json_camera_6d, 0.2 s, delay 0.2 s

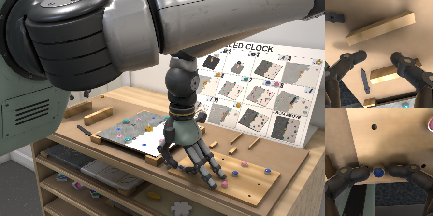R 47 155 824, 1 93 36, 80 21 -56, 23, tips 0 -21 129, 23 101 130, 0 20 130, -23 101 130. L -293 -48 1157, 1 93 36, 88 -18 44, 33, tips 0 26 145, 23 -101 131, 0 -25 147, -23 -102 129. Base. Camera 465, -1 -93 -36
{"right": {"position": [0.047, 0.155, 0.824], "rotation": [0.601, -0.298, 0.742, 0.799, 0.210, -0.563], "gripper": 0.023, "thumb": [0.000, -0.021, 0.129], "index": [0.023, 0.101, 0.130], "middle": [0.000, 0.020, 0.130], "ring": [-0.023, 0.101, 0.130]}, "left": {"position": [-0.293, -0.048, 1.157], "rotation": [-0.478, -0.313, 0.821, 0.879, -0.184, 0.441], "gripper": 0.033, "thumb": [0.000, 0.026, 0.145], "index": [0.023, -0.101, 0.131], "middle": [0.000, -0.025, 0.147], "ring": [-0.023, -0.102, 0.129]}, "base": [0.000, 0.000, 0.000]}

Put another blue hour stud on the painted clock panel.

{"right": {"position": [0.048, 0.157, 0.825], "rotation": [0.601, -0.298, 0.742, 0.799, 0.209, -0.563], "gripper": 0.015, "thumb": [0.000, -0.018, 0.129], "index": [0.023, 0.102, 0.129], "middle": [0.000, 0.016, 0.130], "ring": [-0.023, 0.102, 0.129]}, "left": {"position": [-0.293, -0.048, 1.157], "rotation": [-0.478, -0.313, 0.821, 0.878, -0.184, 0.441], "gripper": 0.033, "thumb": [0.000, 0.027, 0.145], "index": [0.023, -0.104, 0.128], "middle": [0.000, -0.025, 0.147], "ring": [-0.023, -0.103, 0.129]}, "base": [0.000, 0.000, 0.000]}
